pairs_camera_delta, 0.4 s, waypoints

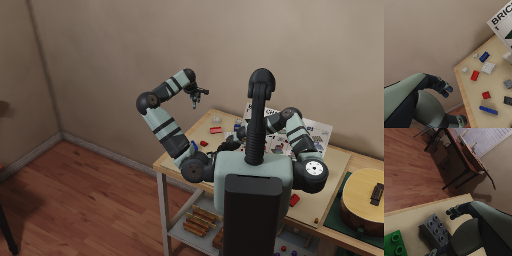R 95 208 1942, 2 81 58, -99 -6 13, 78, tips 12 -6 104, 20 85 106, 5 84 105, -8 34 55. L 18 -114 1891, 2 81 58, -22 57 -79, 45, tips 12 -10 104, 20 -68 105, 5 -68 105, -9 -34 55. Base. Camera 1335, -2 -81 -58

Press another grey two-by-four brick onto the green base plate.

R: position x=+22 y=-31 z=-18 rotation rx=+0.1 ry=+4.3 rz=+3.0 thumb thumb_x=+0 thumb_y=+0 thumb_z=+0 index index_x=+0 index_y=+0 index_z=+0 middle middle_x=+0 middle_y=+0 middle_z=+0 ring ring_x=+0 ring_y=+0 ring_z=-1 | L: thumb thumb_x=+0 thumb_y=+0 thumb_z=+0 index index_x=+0 index_y=+0 index_z=+0 middle middle_x=+0 middle_y=+0 middle_z=+0 ring ring_x=+0 ring_y=+0 ring_z=+0
